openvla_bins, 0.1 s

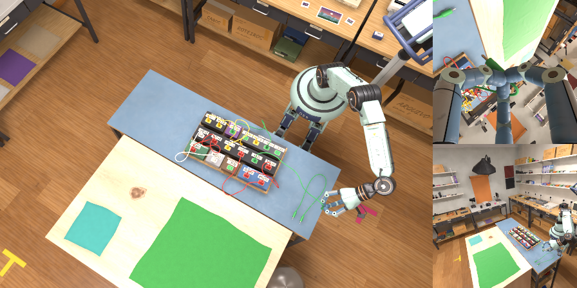R 445 262 1375, -75 43 50, -60 -12 -79, 0, tips 0 -6 131, 8 2 135, -8 2 135. Base. Camera 1626, 2 -38 -92

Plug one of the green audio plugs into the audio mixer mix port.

115 118 132 128 134 138 50 128 128 128 128 128 128 128 128 128 128 128 128
